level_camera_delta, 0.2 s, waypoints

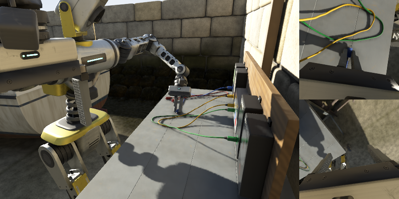R -148 130 222, 0 100 0, -66 0 -75, 110. L 127 407 886, -17 87 -47, -94 0 35, 13. Base. Camera 422, -2 36 93, 100 4 0

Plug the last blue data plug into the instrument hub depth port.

R500500500 L500495500500500500487 B500500500
